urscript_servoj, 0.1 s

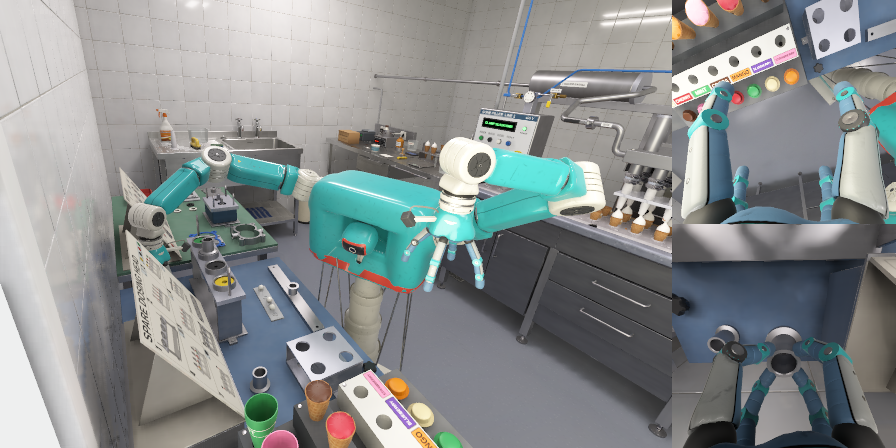R joints 97 66 -111 72 116 -68 -3, 551 -423 143, 1 0 -100, 94 34 1, 29, tips 0 -22 123, 22 0 123, 0 21 123, -21 0 122. L joints 137 81 -107 101 -53 98 -47, 391 322 417, 0 0 -100, 0 -100 0, 126, tips 0 73 123, 73 0 123, 0 -73 123, -73 0 123. Torso joints 399. Base. Camera 987 439 736, -79 -48 -39, -55 83 8
servoj([1.6998, 1.1464, -1.9433, 1.2535, 2.0242, -1.1898, -0.0509]) # right
rq_move(196) # right
set_thumb([0.000, -0.022, 0.123]) # right
set_index([0.022, 0.000, 0.123]) # right
set_middle([0.000, 0.021, 0.123]) # right
set_ring([-0.021, 0.000, 0.122]) # right
servoj([2.3981, 1.4203, -1.8659, 1.7707, -0.9169, 1.7184, -0.8278]) # left
rq_move(0) # left
set_thumb([0.000, 0.073, 0.123]) # left
set_index([0.073, 0.000, 0.123]) # left
set_middle([0.000, -0.073, 0.123]) # left
set_ring([-0.073, 0.000, 0.123]) # left
set_torso([0.399])
set_base([0.000, 0.000, 0.0000])

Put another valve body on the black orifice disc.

servoj([1.8118, 1.3043, -1.9713, 1.4784, 1.9897, -1.2254, 0.0267]) # right
rq_move(226) # right
set_thumb([0.000, -0.006, 0.115]) # right
set_index([-0.002, 0.000, 0.111]) # right
set_middle([0.000, -0.003, 0.110]) # right
set_ring([0.001, 0.000, 0.110]) # right
servoj([2.3976, 1.4211, -1.8660, 1.7727, -0.9175, 1.7168, -0.8273]) # left
set_base([0.000, 0.000, 0.0001])
